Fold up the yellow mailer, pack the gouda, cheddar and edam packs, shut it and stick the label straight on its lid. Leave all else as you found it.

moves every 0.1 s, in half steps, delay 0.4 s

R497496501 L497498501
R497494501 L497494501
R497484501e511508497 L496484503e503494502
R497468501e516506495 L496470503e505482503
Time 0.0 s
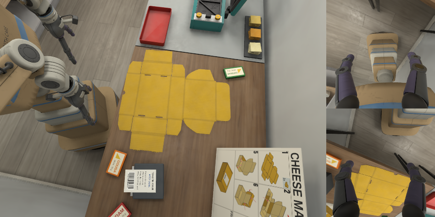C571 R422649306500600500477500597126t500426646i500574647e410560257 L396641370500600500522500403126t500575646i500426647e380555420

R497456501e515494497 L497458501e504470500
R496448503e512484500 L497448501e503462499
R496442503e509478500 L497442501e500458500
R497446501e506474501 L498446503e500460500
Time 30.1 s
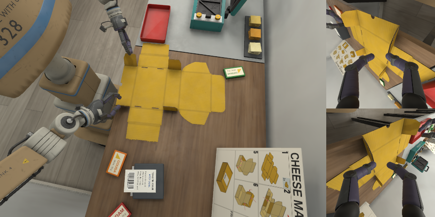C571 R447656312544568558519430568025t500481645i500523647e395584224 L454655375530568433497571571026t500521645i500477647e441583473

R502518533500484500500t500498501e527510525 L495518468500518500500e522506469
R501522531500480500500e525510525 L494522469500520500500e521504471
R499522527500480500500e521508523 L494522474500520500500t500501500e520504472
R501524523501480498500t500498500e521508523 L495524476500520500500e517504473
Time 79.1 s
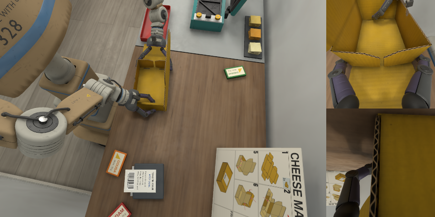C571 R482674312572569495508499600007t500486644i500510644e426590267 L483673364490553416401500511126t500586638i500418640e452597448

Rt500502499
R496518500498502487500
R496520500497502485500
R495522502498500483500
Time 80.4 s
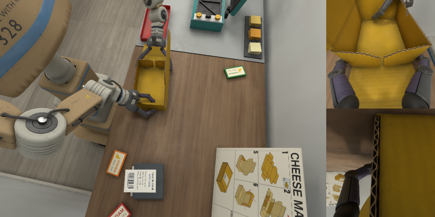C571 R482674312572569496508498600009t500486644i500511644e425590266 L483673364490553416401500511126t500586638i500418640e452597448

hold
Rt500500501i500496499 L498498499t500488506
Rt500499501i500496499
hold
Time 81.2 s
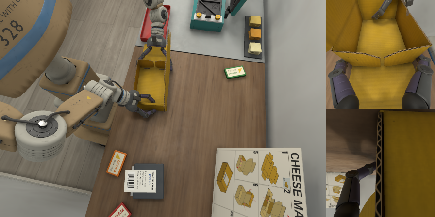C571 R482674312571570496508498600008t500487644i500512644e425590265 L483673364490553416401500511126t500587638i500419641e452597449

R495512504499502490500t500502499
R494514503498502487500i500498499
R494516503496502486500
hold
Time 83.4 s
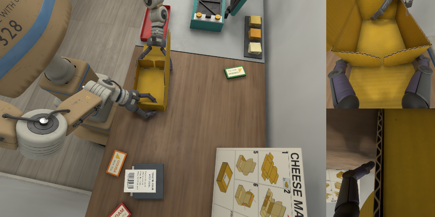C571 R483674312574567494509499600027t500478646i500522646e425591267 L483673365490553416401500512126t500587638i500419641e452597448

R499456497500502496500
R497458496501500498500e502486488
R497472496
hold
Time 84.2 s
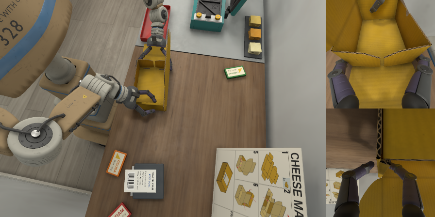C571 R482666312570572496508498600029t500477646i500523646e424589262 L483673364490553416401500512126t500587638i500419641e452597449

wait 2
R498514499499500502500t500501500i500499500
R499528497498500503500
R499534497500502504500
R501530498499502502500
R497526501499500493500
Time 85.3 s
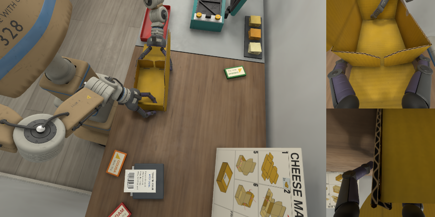C571 R483673312568573494509500600027t500478646i500522646e424592265 L483673364490553416401500512126t500587638i500419641e452597449

R492524498495500484500
R489526499496500482500
R489528499
R489528499496500482500
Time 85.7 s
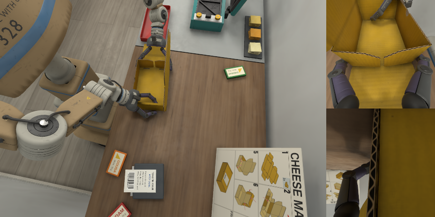C571 R483674312574567494509499600027t500478646i500522646e424592266 L483673364490553416401500512126t500587638i500419641e452597448

R498498499500500500500 L499498497
R507494508
hold
R497496505
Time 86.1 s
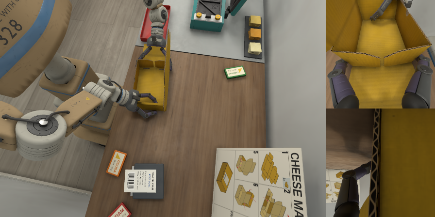C571 R483674312575566495509498600027t500478646i500522646e424592265 L482673364490553416401500512126t500587638i500419641e452597448

hold
Rt500504500i500496500
R493498501499500497500t500505500i500495500
R489496503499498502500t500505500
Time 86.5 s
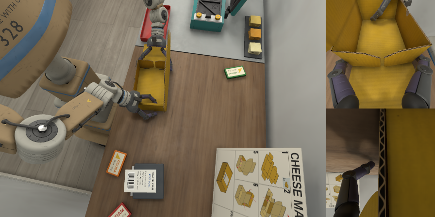C571 R484674311572570495509498600027t500478646i500522646e424592264 L483673364490553416401500512126t500587638i500419641e452597449

Rt500505500i500495500
Rt500505500i500495500
Rt500505500i500495500
Rt500505500i500495500
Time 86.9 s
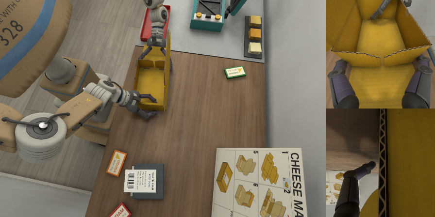C571 R483674311573568495508498600021t500481646i500519646e424591264 L483673364490553416401500512126t500587638i500419641e452597449

Rt500499500i500495500
Rt500501500i500499500 Lt500486506i500517506
Rt500505498i500495498
Rt500509497i500491496
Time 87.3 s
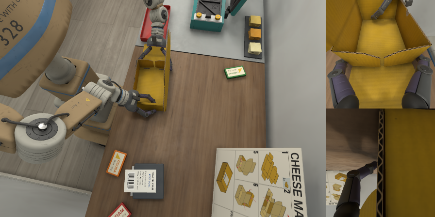C571 R482674312573569496507499600010t500487646i500513647e424592264 L483673364490553416401500512126t500587638i500419641e452597449

hold
Ri500491496
hold
hold
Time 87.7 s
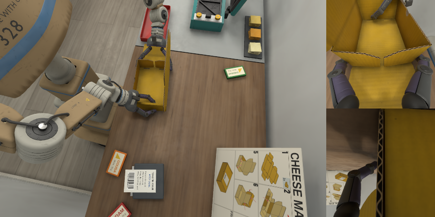C571 R482674312573569496507499600007t500488646i500511647e424592264 L483673364490553416401500512126t500586638i500419640e452597449

hold
R497502501499500497500
R497504501499500493500
R496508500499500490500
R496510500
R496512500498500492500
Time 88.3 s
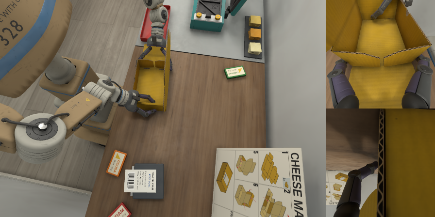C571 R482674312573568495508499600005t500489646i500510646e424592264 L483673364490553416401500512126t500586638i500418640e452597449

R496514500497500489500
R496516500498500487500
hold
R496518500
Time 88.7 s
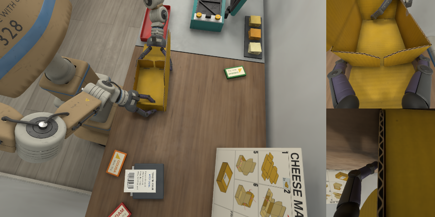C571 R483674312574567496507498600005t500489646i500510646e424591265 L483673364490553416401500512126t500586638i500418640e452597448

hold
R496518500496502486500
hold
hold
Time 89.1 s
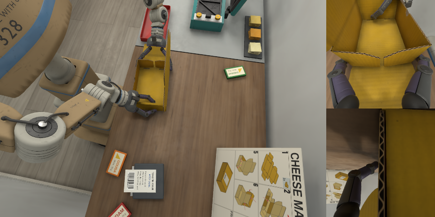C571 R483674312574567496507498600005t500489646i500510646e424591265 L483673364490553416401500512126t500586638i500418640e452597448

R495508502498500495500
R497498501497500501500
R501496503487502502500
R503496504477504503500
R500498504471502502500
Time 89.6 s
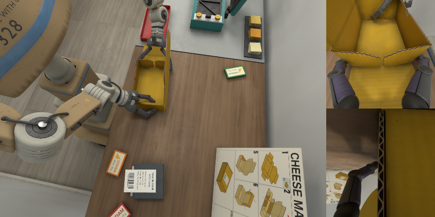C571 R483674312574567496508498600005t500489646i500510646e424592265 L483673364490553416401500512126t500586638i500418640e452597448

R498500503472500500500
R497504501481500496500
R498508499492500493500
R497510498498500492500 L497498498
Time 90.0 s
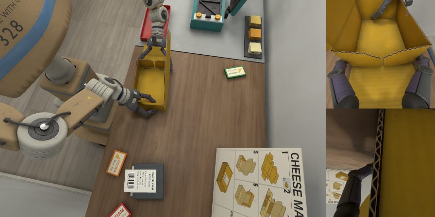C571 R483674312571570490508506599005t500489646i500510646e423595267 L483673364490553416401500512126t500586638i500419640e452597449

R497510498499498493500
R497510498
R497508498499500497500
R497510496499500497500i500494499
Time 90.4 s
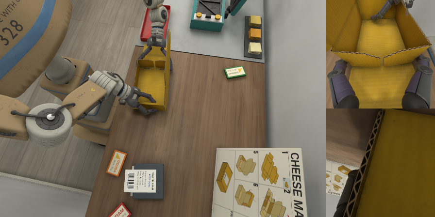C571 R483674312572567481509519598005t500488646i500510645e423597273 L483673364490553416401500512126t500586638i500418640e452597449

R497508496500498496500
hold
R497508496
hold
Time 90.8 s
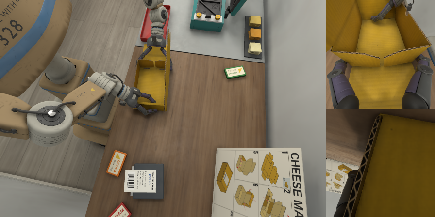C571 R483675312574564480509519598005t500488646i500509645e423597274 L483673364490553416401500512126t500586638i500418640e452597448

hold
R496506495t500505498i500498499
R496502495t500501500i500500501
R497500496t500498500i500502500
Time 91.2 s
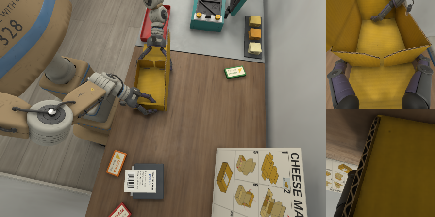C571 R483675312575563480510519598004t500487647i500508645e424597274 L483673364490553416401500512126t500586638i500418640e452597448

R496494495502498501500t500496500i500504500
R491470495514500512500t500493499i500509500
R491442495526504524500t500499500i500504501e490492440
R491428495529504530500t500498500i500505501e486500451
R489430496523502533500t500506499i500498501e492502482
R484438496514502533500t500506500i500497501e507494508
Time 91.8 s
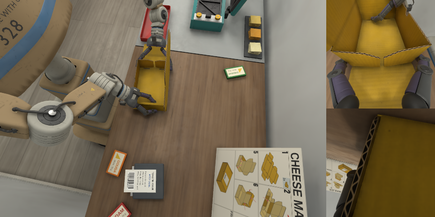C571 R483675312574564481509519598010t500484647i500510645e423597273 L483673364490553416401500512126t500586638i500418640e452597449

R484448496508500530500t500506500e521472519
R487462499507500525500t500505500i500495500e531450515
R489470496503502520500t500506500i500495500e533438507
R491480495501502514500t500506500i500494500e524450507
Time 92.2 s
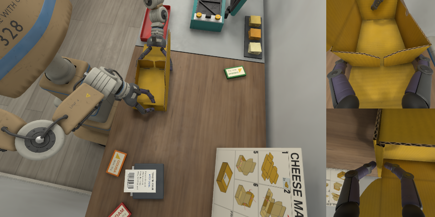C571 R481663312559580492509503600017t500482646i500516646e421597264 L483673364490553416401500512126t500586638i500418640e452597449

R493488496501500510500t500505500i500495500e513468505
R495494497501500507500t500502499i500498499e508480502
R496496495499500506500t500510496i500486494e507484504
R495496497500500504500t500513494i500481491e505486503
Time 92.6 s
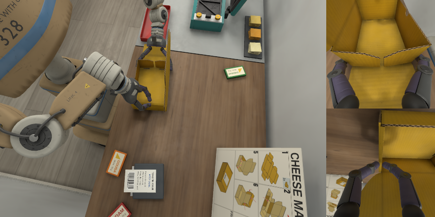C571 R478656312544590496509500600003t500491646i500511647e426589267 L483673364490553416401500512126t500586638i500418640e452597449

R495496497500500504500t500506498i500491497e504486500
R497504498501500503500t500502499i500495498e503490499
R497512498e502496501
R498514499t500503498e502498501
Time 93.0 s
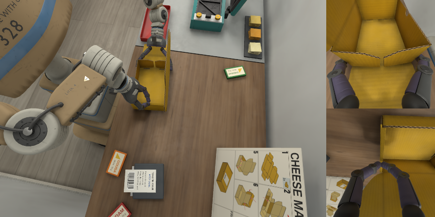C571 R477654311539592496509500600000t500495646i500507647e428584267 L483673364490553416401500512126t500586638i500418640e452597449

R498510499t500503498i500495498e502496501
R498510499i500496498e502496501
R499512497i500497499e502496501
R497514496t500504498e502496501
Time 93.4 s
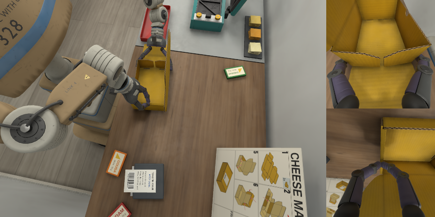C571 R477656311537593496509500600000t500494646i500507647e429582267 L483673364490553416401500512126t500586638i500418640e452597449

R497514496t500503498i500499500e501498503
hold
hold
Ri500500501
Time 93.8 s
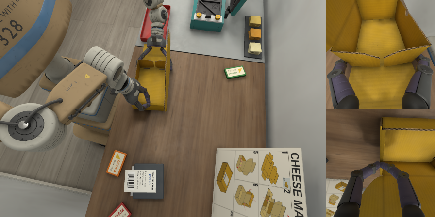C571 R477657312537593497509500600000t500493646i500505645e429580267 L483673364490553416401500512126t500586638i500418640e452597449

Rt500503499
R496512495
R497514496i500501502
R497518498
R497520498t500502499
R497522496
R497522496i500503503 Lt500488506i500519508
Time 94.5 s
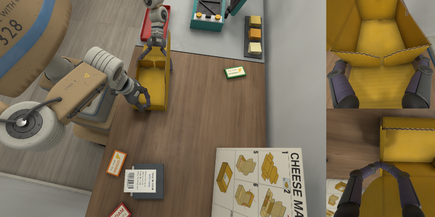C571 R478657311537593497509500600000t500492646i500505643e430579267 L483673364490553416401500512126t500586638i500418640e452597448

R496522495
hold
R496522495t500510496i500498502
Rt500508497i500501504
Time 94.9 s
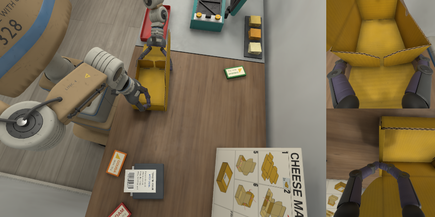C571 R478658312538593497509500600000t500490646i500502641e430579268 L483673364490553416401500512126t500586638i500418640e452597448

Ri500500504
Rt500509497
Ri500500504
Rt500510497i500499504
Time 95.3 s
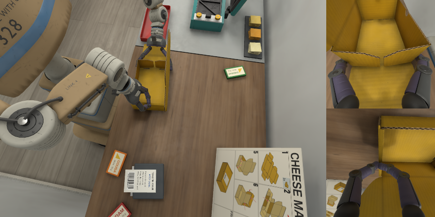C571 R478658312538593497509500600000t500490646i500501640e430580268 L483673364490553416401500511126t500586639i500418640e452597448

R496524495
R495528497
R497532498
R497534498t500511496
Rt500512496i500499504
R497536496
hold
R495536497
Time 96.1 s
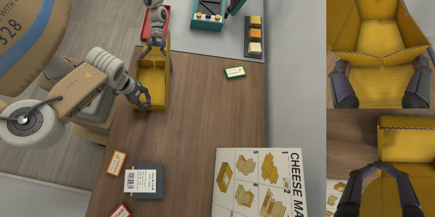C571 R478658312538592497509500600000t500489647i500499640e430580268 L483673364490553416401500511126t500586639i500418640e452597448

R495538497
hold
R499500497500500500500 L501498498500500500500
hold
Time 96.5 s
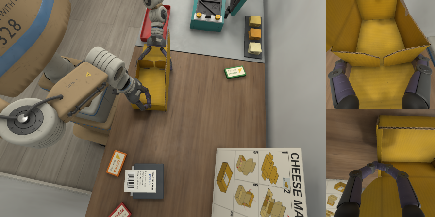C571 R479659313538592496509500600000t500488648i500498639e430580269 L482673364490553416401500511126t500585639i500417640e452597448

R502504501 L498498499
hold
hold
R495492502
R496484503501500503500t500510496i500502502e506482506
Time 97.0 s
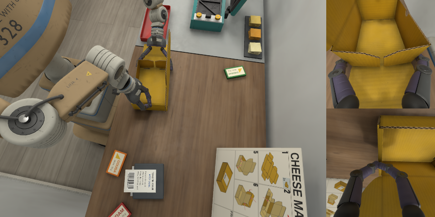C571 R479658312538592496509501600000t500489648i500499642e430579269 L483673364491553416401499511126t500586639i500418641e452597449

R502486517501500514500t500500498i500510503e514468533
R507494532503500527500t500493498i500516503e518464565
R512498539504500534500t500491499i500515503
R512498539505500532500t500493499i500510501
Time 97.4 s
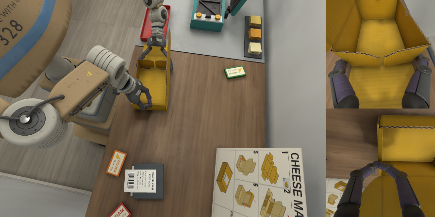C571 R479657312538592496509500600000t500490648i500500643e430579269 L483673365491553416401500511126t500586639i500418640e452597449

R505498528
R500498509502500505500t500501499
hold
R495498497
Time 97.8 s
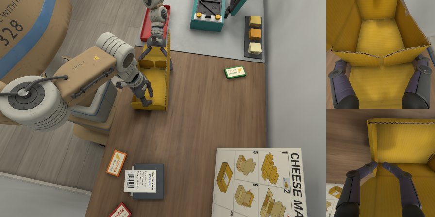C571 R481656318523597497509501600016t500481647i500513646e433573280 L483673365491553416401500511126t500586639i500418640e452597449

R495496497499500497500t500499500i500501500
R491488488498500487500
R487480474499500474500
R487484458499500465500e493504407
